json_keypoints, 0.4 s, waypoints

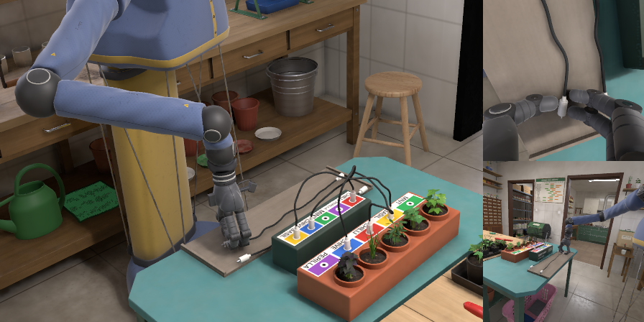R 606 -568 795, 11 -8 -99, 80 -58 14, 16, tips 0 -20 159, 15 18 160, -15 18 160. Base. Camera 1500 -1843 1878, -49 73 -47, 85 52 -7
{"arm": {"points": [592.6, -558.3, 913.5, 591.8, -557.5, 792.2, 620.3, -578.1, 797.1], "thumb": [0.0, -19.9, 158.6], "index": [15.2, 18.3, 160.0], "middle": [-15.2, 18.0, 159.9]}, "base": [0.0, 0.0, 0.000]}

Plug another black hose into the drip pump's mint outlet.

{"arm": {"points": [591.3, -558.6, 912.9, 594.5, -560.7, 792.2, 615.0, -575.5, 795.8], "thumb": [0.0, -14.9, 158.5], "index": [15.2, 12.9, 159.9], "middle": [-15.2, 13.4, 159.9]}}
